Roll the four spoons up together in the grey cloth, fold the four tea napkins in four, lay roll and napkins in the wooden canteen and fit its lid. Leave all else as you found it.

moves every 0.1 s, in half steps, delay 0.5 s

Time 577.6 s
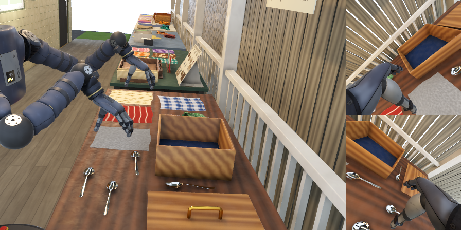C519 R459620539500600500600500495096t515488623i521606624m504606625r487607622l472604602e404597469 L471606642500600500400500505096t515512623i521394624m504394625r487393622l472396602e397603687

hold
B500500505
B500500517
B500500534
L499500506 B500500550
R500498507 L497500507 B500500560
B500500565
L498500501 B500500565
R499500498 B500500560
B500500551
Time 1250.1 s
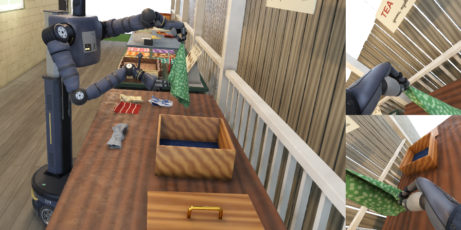C519 R503620715595523523519518404000t515540625i524549625m509550626r490540559l479539554e390640694 L519562716545585528414550487000t514458625i524453625m504452626r490457556l478458551e470544779

Rr500501499
Rr500502499
R500498497498500501500 L501500502
R500496493497498502500 L501502502
R499496488492496503500 L501504502500504500500
R499494481491496504500 L502504503498506501500
R498492477489494508500 L502506506497506502500
R499490474485492510500 L503508508497506502500
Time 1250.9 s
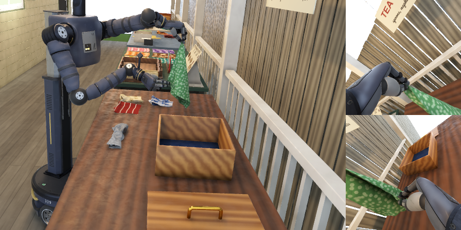C519 R503620715595523523519518404000t515540625i524549625m509550626r490542556l478542551e390640694 L519562716545585528414550487000t514458625i524453625m504452626r490457556l478458551e470544779

R498488467483490510500e504480450 L505508507498508504500
R498486462481488511500e504474443 L506510505498510504500
R498488460479488512500 L505512507498512504500
R498486460478488514500 L506512508497512502500
R498484460478488514500 L506510508497512502500
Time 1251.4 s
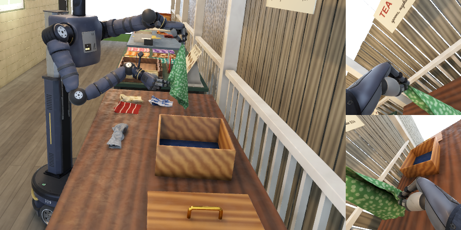C519 R503619711592530525523511403000t515541625i524549625m509550626r490543556l478542551e390639689 L520563717545586525413549489000t513458625i524453625m504452626r490457556l478458551e471545782

R498486460479488515500 L506510508498512504500
R498488460479488515500 L506512508498510504500
R499486461478488514500e501462453 L506514505498510504500
R500484466478488514500e502460454 L507514507496512505500
R501484467479488512500 L507516507495512503500
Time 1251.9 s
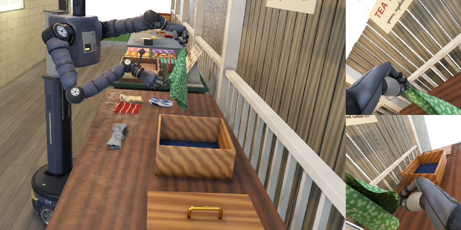C519 R502616700585546527533495406000t515541625i524549625m509550626r490543556l478542551e391632675 L522566718545588518411546497000t513458625i524453625m504452626r490457556l478458551e475547788

R503482470480488514500 L507518507497510502500
R505480472479488515500 L506518505497510502500
R505480472478488514500 L507520503498512504500
R506482474478488514500 L508522504498512504500e506508525
R507482475478488514500 L508522504495512503500
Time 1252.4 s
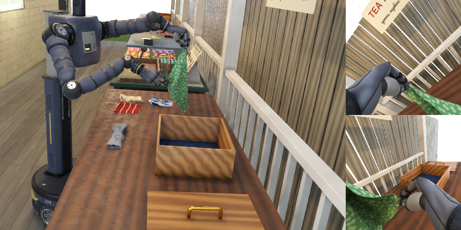C519 R501613689574562525545481413000t515541625i524549625m508550626r490543556l478542551e391622662 L523570720543590511410542506000t513458625i524453625m504452626r490457556l478458551e478550796

R508478480478488514500 L509522506495512503500
R508478480479488512500 L508524504498512504500
R509478481479488512500 L508526504498510504500
R509480479479488515500t502520492e515458487 L508526501497510502500
R509478479479488515500e513460488 L508526501497512502500
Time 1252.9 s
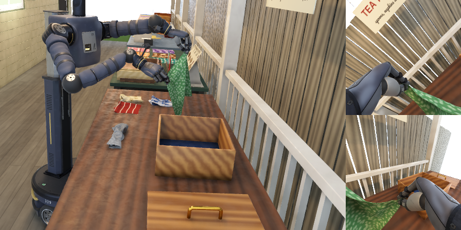C519 R502608681562576519558471424000t515541625i524549625m508550626r490543556l478542551e393612654 L525576721541591504410540515000t513458625i524453625m504451626r490457556l478458551e480553802

R509478481478488514500e513464491 L508526504498512504500
R508480484478488514500e514464492 L508526504496512505500
R509478481479490512500 L510526503495512503500
R509480481479490512500 L510524503497510502500
R507480483479488512500 L507524503498510504500
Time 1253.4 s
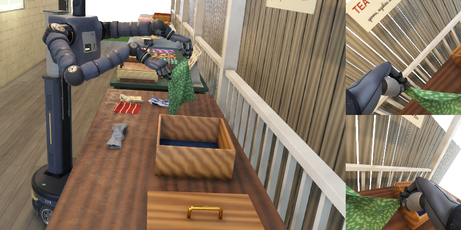C519 R504602675550586508570466438000t515541625i524549625m508550626r490543556l478542551e397602650 L528583721538592497410538523000t513458624i524453625m504451626r490457556l478458551e482558809

R508482484481490511500 L507522503497510502500
R507486485485492510500 L507518503497508502500
R504490492489494508500 L504512502498506501500
R501494494492496503500 L503508500498504501500
R500496497
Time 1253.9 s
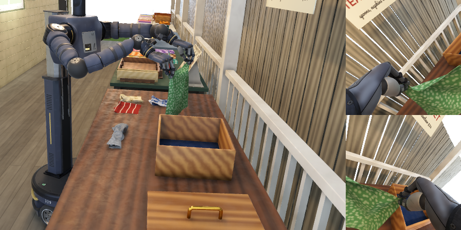C519 R506597669538592495581464454000t515541625i524549625m508550626r490543556l478542551e401592648 L530590722534593490412536532000t513458624i524453625m504451627r490457556l478458551e482563814

hold
hold
hold
hold
hold
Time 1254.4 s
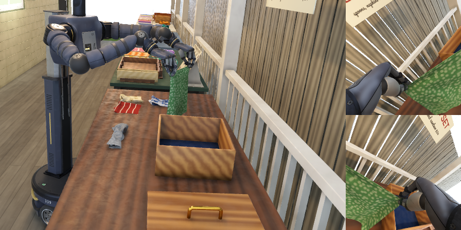C519 R507594666532594486586465463000t515541625i524549625m508550626r490543556l478542551e403587648 L531594722532594486414535536000t513458624i524453625m504451627r490457556l478458551e483566818

hold
hold
hold
hold
hold
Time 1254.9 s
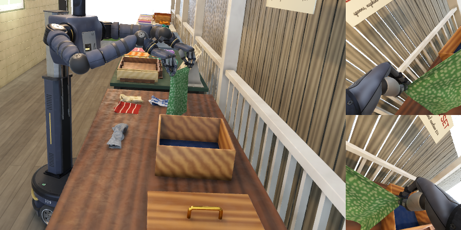C519 R508594666532594486586465463000t515541625i524549625m508550626r490543556l478542551e403587648 L531594722532594486413535536000t513458624i524453625m504451627r490457556l478458551e483566818

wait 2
R502504499 L501506502
R503512498 L503512500
R503518498500498503500 L504518499
R503522498 L504520499503500500500
R497526500501500502500 L498524501
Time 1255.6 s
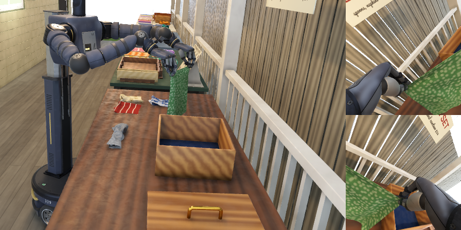C519 R508594666532594486586465463000t515541625i524549625m508550626r490543556l478542551e403587648 L531594722532594486414535536000t513458624i524453625m504451627r490457556l478458551e483566818

R490526503501500502500 L489526505e500504507
R476522507501500502500e483508490 L477524512501500502500
R465518513501500502500 L467518516501500504500
R460514516502500503500 L461516518
R457516516501500504500 L460516519502500503500
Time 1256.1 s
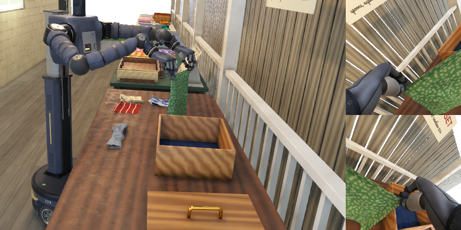C519 R508599666531594487587466463000t515541625i524549625m508550626r490543556l478542551e403589649 L532598722532594487413534537000t513458624i524453625m504451627r490457556l478458551e483568817

R459518515501500504500 L461518518503500505500
R462522515502500506500 L463520517t504482493
R463524514 L464524516501500504500
R463526514501500504500 L464526516502500506500
R463526514502500506500 L464526516503500505500
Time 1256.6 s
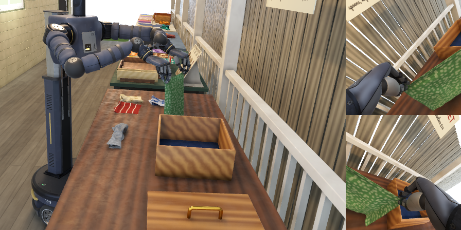C519 R500604669529595488587469463000t515541625i524549625m508551626r490543556l478542551e398592646 L524605725530595488413532537000t513458624i524453625m504451627r490457556l478458551e482570821

R464524516502500506500 L466526517503500505500
R463526514502500506500 L464526516502500506500
R465526513503500508500 L464526516502500506500e498504511
R465526513503500508500 L466526517505502507500
R465526513503500508500 L467526516506500508500
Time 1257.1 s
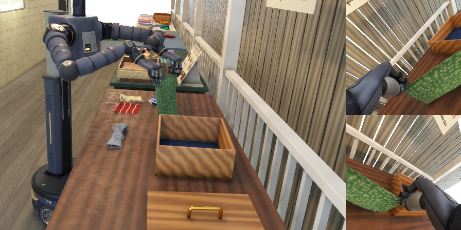C519 R489611673525596489589472463000t515541625i524549625m508551626r490543556l478542551e392595644 L513611730526596489411528537000t513458624i524453625m504451627r490457556l478458551e482573825

R465528513504500509500e484502494 L466528514504500509500
R465528513504500509500e484500494 L466528514504500509500
R466528514504500509500 L467528516504500509500
R466528514504500509500 L467526516504500509500
R465526513504500509500 L466526514504500509500
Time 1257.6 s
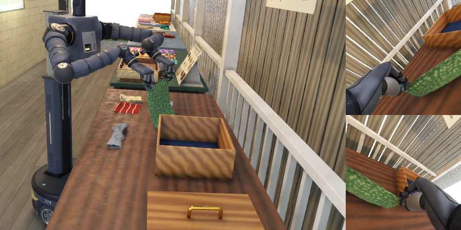C519 R479618678520598491590479462000t515542625i524550626m508551627r490543556l478542551e387598643 L503618734520598492410522538000t513458624i524453625m504451627r490457556l478458551e481576828

R465526513503500510500 L466528514504500509500
R468526513503500510500 L466528514504500509500
R469526512504500509500 L470524514504500509500
R473522510504500509500 L475520513503500508500
R475518510503500508500 L477520512503500508500e498502501
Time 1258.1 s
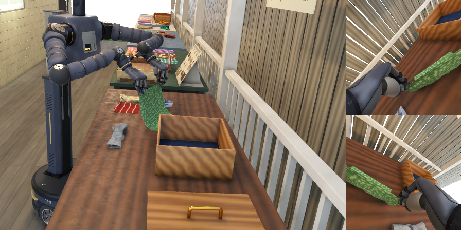C519 R471625682512599495591487461000t515542625i524550626m508551627r490543556l478542551e382600642 L495625738513599495409514539000t513458624i524453625m504451627r490457556l478458551e481579830

R479516508502500506500 L480518510
R483514504 L483512507503502505500
R488510504502500503500 L487510507
R492506503 L492506503501500502500
R496504501 L497504502
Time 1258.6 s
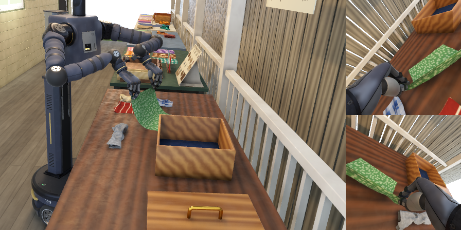C519 R461633686503600499592497461000t515542625i524550626m509551627r490543556l478542551e379602642 L485633742504600498408504539000t513458624i524453625m504451627r490457556l478458551e480583831

hold
hold
hold
hold
R507500495500498503500 L506500498501500502500
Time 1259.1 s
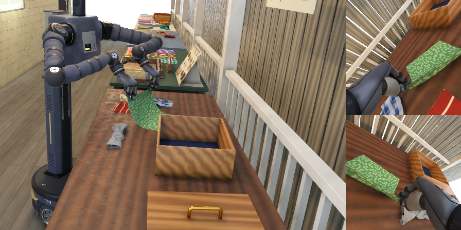C519 R457636687500600500592500461000t515542625i524550626m509551627r490543556l478542551e377603642 L481636744501600500408500539000t513458624i524453625m504451627r490457556l478458551e480583832

R514502495 L509502496
R520504493502498503500 L515504494501498504500
R523506491503498505500 L520504493502498506500
R529506489502498506500 L523506491502498506500
R535506487502496506500 L526508489502498506500
R540510486503496508500 L531510488503498508500
R542512487504498509500e531494509 L535512487503498510500
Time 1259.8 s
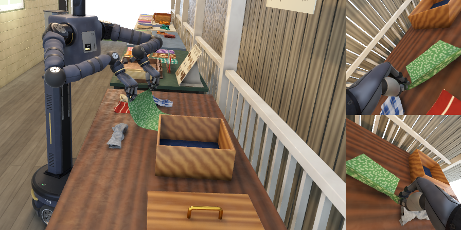C519 R458636687499600500592501461000t515542625i524550626m509551627r490543556l478542551e377603642 L482636743500600501408499539000t513458624i524453625m504451627r490457556l478458551e480584831

R544514486503498510500e534492510 L537514486504498512500
R541516485503498510500 L537516483504498512500
R540518486505500511500 L538518485504500512500
R538520485507500513500 L537520486504500512500
R537522486505500514500 L537522486505500511500
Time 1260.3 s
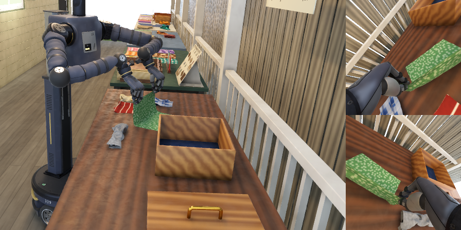C519 R466639684492600503593508464000t515542625i524550626m509551627r490543556l478542551e383603644 L488639741493600503407492536000t513458624i524453625m504451627r490457556l478458551e480584829

R535524487504500512500 L537524486505500511500e502500469
R533528488504500512500 L535528487504500512500
R531530488503500510500 L531528488504500512500
R529530489504500509500 L527532490503500510500
R527532490504500509500 L527534490504500509500
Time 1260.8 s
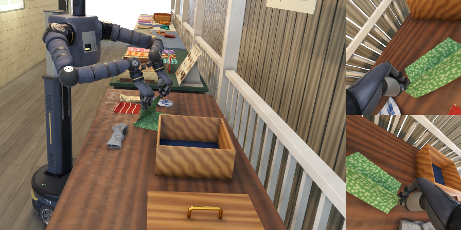C519 R477643680481598507592521466000t515542625i524550626m509551627r490543556l478542551e392602648 L498643737481598507408480535000t513458624i524453625m504451627r490457556l478458551e480585823

R526534491503500508500 L526534491504500509500
R523536491503500508500 L523534491503500508500
R520532493502500506500 L519534492502500506500
R515528494502500506500 L515530494502500506500
R511526495501500504500 L512524496
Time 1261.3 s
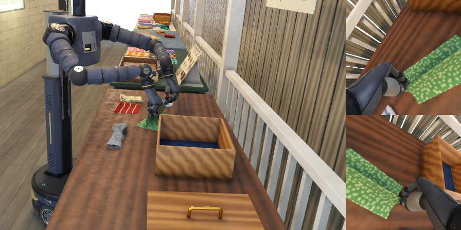C519 R485651677469594511588533467000t515542625i524550626m509551627r490543556l478542551e402603654 L507651733470595511412468534000t513458624i524453625m504451627r490457556l478458551e480587815

R508522497500500503500 L508522497501500502500
R506516498501500502500 L506516498501500502500
R503512498501500502500 L504512499501500502500
R502506499
hold
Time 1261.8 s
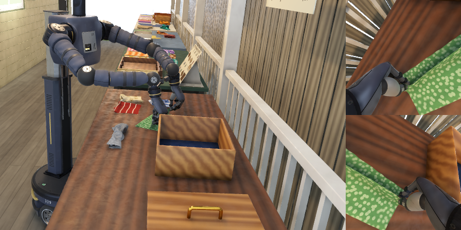C519 R491661675462591514586541468000t515542625i524550626m509551627r490543556l478542551e409604661 L512661731462591514415459533000t513458624i524452625m504451627r490457556l478458551e478591806

hold
Rm497489494 Lt504483493
R500500500t501511496i498496498m498495496r500499502l500499501 Lt503490495i498503498m502505495r500501502l500501501
Rt500497499i499506500m498505498r500499504l501498506 Lt502503499i500491501m502494497r500501503l501501503
Rt500488500i500513500m499513498r500497507l501498505 Lt502512500i500484501m502486498r500502508l501503506
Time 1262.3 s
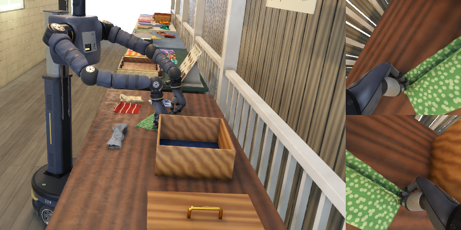C519 R493665674460590515585543468000t515542625i524550626m509551627r490543556l478542551e412604664 L514665731460590515415457532000t513458624i524452625m504451627r490457556l478458551e477593803

Rt500485500i500516500m499513499r500498508 Lt502514501i501482501m501486499r500501505l501502507
Rt500487500i500511499m499511500l500500502 L500500500t502513501i500488498
Rt500494500i500504499m499504500l500500502 Lt500505501i500494499r500500502
Rt500499500i500499500 Lt500501500m500499500r500500502
Rm500499500l500500502 Ll500500501
Lm500501500r500500502
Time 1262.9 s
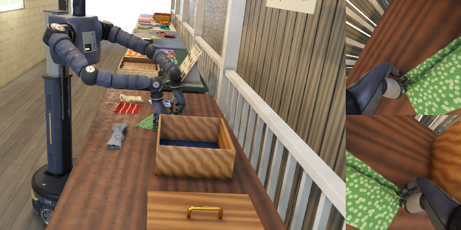C519 R493665674460591515585543468006t515537624i524558626m507559625r490541561l479539556e412604664 L514665731460591515415458532006t515464624i523444627m506442625r490459561l479460555e477593803

hold
Rl501500501 Lr500501501
Lr500501501
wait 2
R506498498 L508498497
R515496494 L515496494
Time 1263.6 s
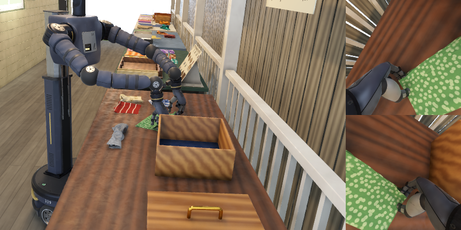C519 R493665674460591515585543468021t515529624i524565626m506565625r490540566l479539559e412604664 L514665731460591515415458532021t515471624i524435625m506435625r490460566l478461560e477593803

R524492493499500496500 L523492491498500497500
R526488491498500494500 L527486490498502494500
R520472493496494491500 L524472493496506491500
R514458495495488486500 L517460493492510486500e511478519
R503452500496484481500 L509452496493516483500e512476533
R493452507496480481500 L500450497493522483500e511480539
R476464515498474484500e459498456 L489462498491526487500e509484543
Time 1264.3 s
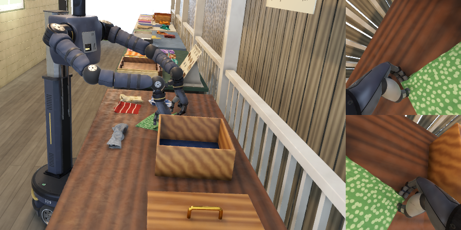C519 R497664673462591514586541468021t515529624i524565626m506565625r490540566l479539559e414603666 L518664729462591515415459533021t515471624i524435625m506435625r490460566l478461560e477593800

R465474520502470486500 L482474498490530490500
R457478523502468489500 L478480501490532493500
R456478524502468489500 L477478502490532493500
R456480524502468489500 L475480503490532493500
R459480525502468489500 L476480500491532494500
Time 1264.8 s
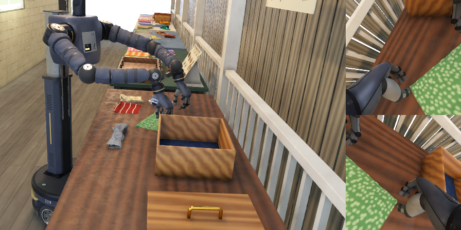C519 R498652673474596506594526480021t515529624i524565626m506565625r490540566l479539559e410601660 L521652728477596513416473548021t515471624i524435625m506435625r490460566l478461560e479588805

R459482525503470490500 L476480500493530493500
R457480523505470489500 L477480502491530491500
R459480522502468489500 L477480502490530493500
R461482521502470489500 L478482501491530494500
R464486518503476493500 L481484501494526495500
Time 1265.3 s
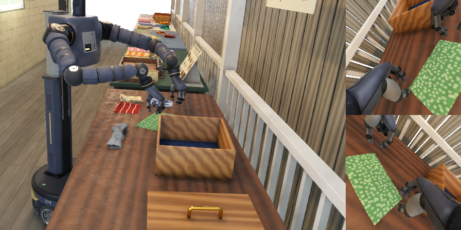C519 R487646679485599500598515510021t515529624i524565626m506565625r490540566l479539559e396602650 L515647728488599509433485573021t515471624i524435625m506435625r490460566l478461560e480586817

R472486515503480493500 L486486500495520496500
R481490511501484494500 L488490501495516496500e501490512
R486494508500488497500 L491494501496512498500e500494510
R492496506502494499500
hold
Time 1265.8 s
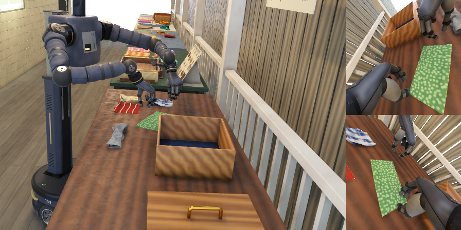C519 R476641685496600499592504539021t515529624i524565626m506565625r490540566l479539559e385602644 L510641728497600503457496590021t515471624i524435625m506435625r490460566l478461560e480586825

L500500500500500500500
hold
R500500500500498500500t500495500i500505500m500505500 L502500499500502500500t500505500i500496500m500495500
R502504506500490500500t500491500i500509500m500509500 L501504492500510500500t500509500i500491500m500490500
R505510514499480498500t500491500i500509500 L503508483500520500500m500491500
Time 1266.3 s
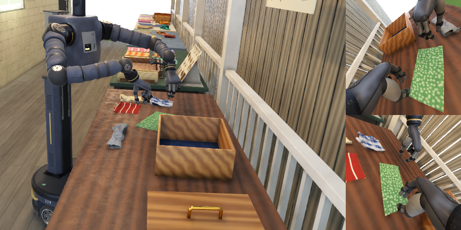C519 R472639688500600500587500549021t515529624i524565626m506565625r490540566l479539559e380601642 L507639728500600500467500594021t515471624i524435625m506435625r490460566l478461560e480585828

R508514519499472498500 L505512477498526501500
R510516520500468500500 L506514474500530503500
R508516521500466500500 L506516474501532502500
R508514521499466498500 L507514473500534500500
R508514521499466498500 L507514473500534500500
R507516524499466498500 L505514472500532500500
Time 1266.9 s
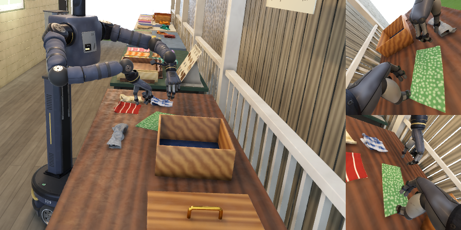C519 R473640689500600500583500555035t515522624i524572626m506572625r490540566l479539559e382602643 L508640726500600500475500597036t515478624i524428625m506427625r490460566l478461560e480586825

R511520526499468498500 L501518470500532500500
R513524528500470500500 L498522467500530500500
R516528533500478500500 L492530464500524500500
R518534536498486501500 L486536463500518500500
R518538536498490501500 L482540464502512499500
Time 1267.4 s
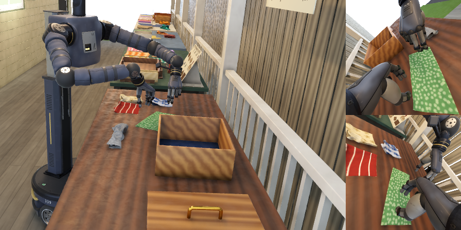C519 R475644694501600499564500577039t515519624i524574626m506574625r490540566l479539559e389604647 L509644719498600500502500600039t515480624i524426625m506426625r490460566l478461560e479590813

R520540535499492498500e527510527 L480542465502510499500
R515540528499496498500 L483542473502508499500
R511536519500498500500 L488538479500506500500
R505534511500498500500 L493534490
R502530503 L498530497
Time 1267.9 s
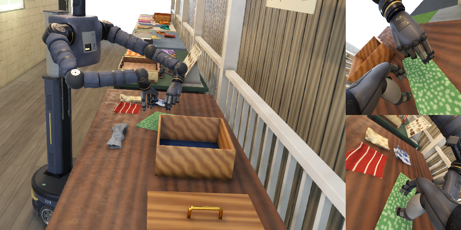C519 R479651703502600499541500591039t515519624i524574626m506574625r490540566l479539559e398607654 L509650710498600501529500596039t515480624i524426625m506426625r490460566l478461560e475593795

R500522500 L500522500
R498516501 L500514500
L500508500
hold
hold
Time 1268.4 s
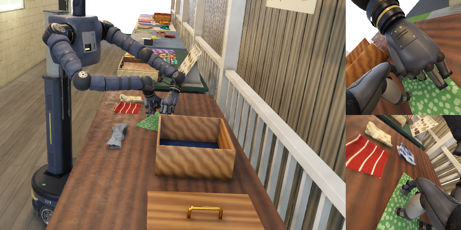C519 R483662710501600498536501593039t515519624i524574626m506574625r490540566l479539559e403610661 L504662702498600502536499593039t515480624i524426625m506426625r490460566l478461560e469597782

hold
hold
R500500500
R500502500 L500502500
R500504500 L500504500
L500506500
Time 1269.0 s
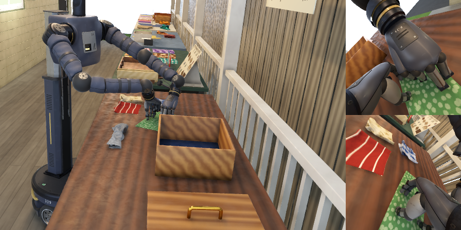C519 R483666710502600498536501593039t515519624i524574626m506574625r490540566l479539559e403612662 L504666702498600502536499593039t515480624i524426625m506426625r490460566l478461560e467598780

R500502500 L500506500
R500502500 L498506501
R500504500 L500508503
L501508502
R500506500 L501508502502500499500m500499501
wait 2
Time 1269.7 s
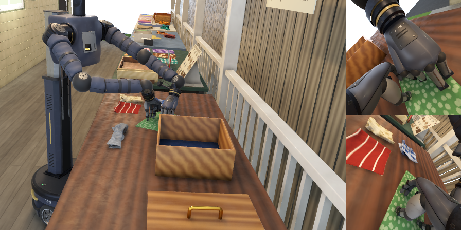C519 R483667710502600498536501593039t515519624i524574626m506574625r490540566l479539559e403612662 L504667702498600502536499593039t515480624i524426625m506426625r490460566l478461560e467598779

hold
R500508500 L500510503
hold
Ri500501500
Lm500498502
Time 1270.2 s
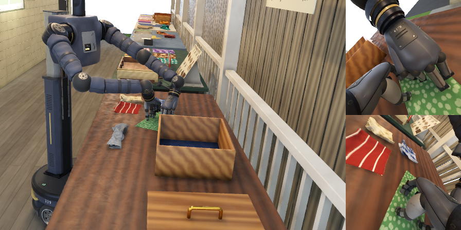C519 R483667710502600499536501593039t515519624i524574625m506574625r490540566l479539559e403612662 L504667702499600501536499593039t515480624i524426625m506427625r490460566l478461560e467598779

hold
Rt500504500i500497500m500497500 Lt500496500i500503500m500502501
Rt500505500i500496500m500496500 Lt500495500i500504500m500504500
L502508503i500504500m500505500
R500506497t500504500i500496500m500496500 Lt500496500i500504500
Rt500504500i500496500m500496500 L501510502t500496500i500504500m500504500
Rm500496500 Lt500496500i500504500m500504500
Rt500504500i500496500m500496500 Lt500495500i500504500m500504501
Rt500504500i500496500m500496500 Lt500495500i500504500m500504501
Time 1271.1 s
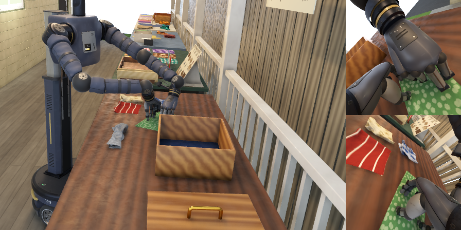C519 R483667711502600499536500593035t515521624i524572625m506571625r490540566l479539559e403613662 L504667702499600501536500593035t515478624i524428625m506428625r490460566l478461560e467599779

R502508499t500504500i500496500m500496500 Lt500495500i500504500m500504500
Rt500504500i500496500m500496500 Lt500495500i500504500m500504500
Rt500504500i500496500m500496500 Lt500495500i500504500m500504500
R499508498t500504500i500496500m500496500 Lt500494499i500505500m500504500
Rt500504500i500495500m500496500 Lt500494499i500505500m500504500
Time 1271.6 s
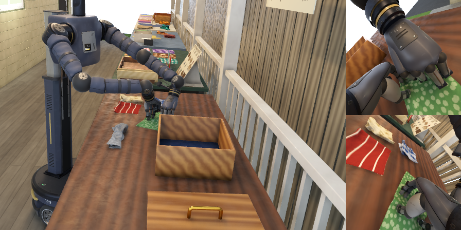C519 R483667710502600499536501593026t515526624i524568625m506566625r490540566l479539559e403613662 L504667702499600501536499593026t515475624i524433625m506434625r490460566l478461560e467598779

Rt500504500i500495500m500496500 Lt500494499i500505500m500504500
Rt500504500i500495500m500496500 Lt500496500i500505500m500504501
Rt500504500i500495500m500495500 Lt500496500i500505500m500504500
R500508497t501505500i500494500m500495500 Lt500495500i500505500m500504500
Rt501506500i500494500m500495500 L501512504t500494500i500506500m500505500
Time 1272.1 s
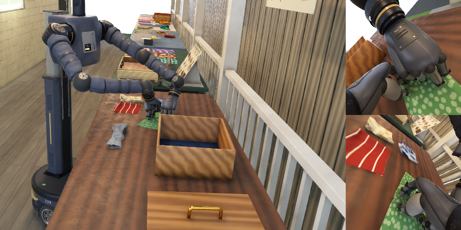C519 R483667711502600498536501593015t515531624i524563625m506560625r490540566l479539559e403613662 L504667702499600502536499593014t515469625i524440625m506441625r490460566l478461560e467598779

Rt501506500i499493499m500495500 Lt499498499i500507499m500505500
Rt501507499i499498499m500494499 Li500507498m500506500
Rt501507498i499495498m500497498 Lt500491497i499504498m500503498
R499508498t502514496i498492498m499494497r500500499l500500499 Lt501483496i497505498m499505497r500500498l501499498
Rt502520493i498489497m499491495r500500497l500500497 Lt502476493i497507497m499507496r500500497
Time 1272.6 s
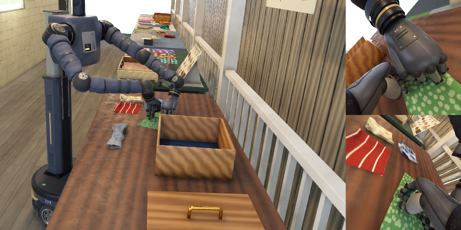C519 R483667711502600499536501593005t514535625i524557626m506553625r490540566l479539559e403612662 L504667702499600501536499593004t516465625i524446626m506446625r490460566l478461560e467598778

Rt503522492i497489496m499490495 Lm499508496l501499497
Rr500500497 Lt502478492r500500497
Rm499490495r500500497l501500498 L501510502i497509496r500500497l500500498
R502508499l501501498 L501510502l500500498
Rr500500497l501501498 Lr500500497l500500498
